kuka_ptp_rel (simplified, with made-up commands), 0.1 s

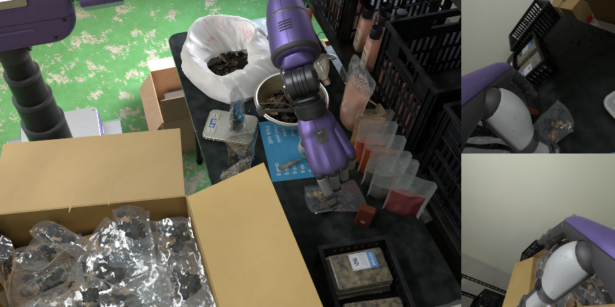R joints 34 14 -18 134 -142 69 -80, 687 -14 1224, 15 99 -6, 98 -16 -14, 168, tips 26 -18 216, 37 182 218, 7 183 219, -22 184 213, -49 181 180. L joints -45 99 33 90 -108 38 -162, 751 882 867, 1 21 -98, -100 -4 -2, 91, tips 26 -2 218, 26 -162 219, 10 -76 130, -17 -71 115, -37 -68 104. Torso joints 413. Camera 1552 389 2194, -59 15 -79, 25 97 0

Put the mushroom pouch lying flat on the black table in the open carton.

R: PTP_REL {A1 0.07, A2 -0.01, A3 0.01, A4 0.02, A5 0.00, A6 0.06, A7 0.04}
L: PTP_REL {A1 0.27, A2 0.73, A3 -1.19, A4 0.07, A5 -1.35, A6 -0.43, A7 0.72}
L: GRIP(91.5)
